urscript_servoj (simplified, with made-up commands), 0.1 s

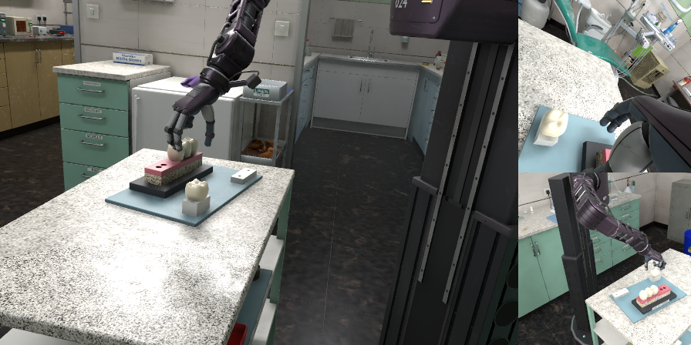R joints 80 63 -125 117 15 -35 78, 420 -212 126, 0 -1 -100, 94 35 0, 56, tips 12 5 104, 20 73 105, 5 73 105, -9 34 54, -18 33 49. Torso joints 863. Base. Camera 576 609 360, -32 -89 -32, -95 31 8
servoj([1.3897, 1.1039, -2.1855, 2.0404, 0.2580, -0.6195, 1.3654])
rq_move(79)
set_thumb([0.012, 0.005, 0.104])
set_index([0.020, 0.073, 0.105])
set_middle([0.005, 0.073, 0.105])
set_ring([-0.009, 0.034, 0.054])
set_little([-0.018, 0.033, 0.049])
set_torso([0.863])
set_base([0.000, 0.000, 0.0000])

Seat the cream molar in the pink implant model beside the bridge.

servoj([1.4643, 0.9837, -2.2680, 1.9625, 0.4278, -0.3681, 1.0069])
rq_move(78)
set_thumb([0.012, 0.004, 0.104])
set_middle([0.004, 0.073, 0.105])
set_little([-0.018, 0.033, 0.050])
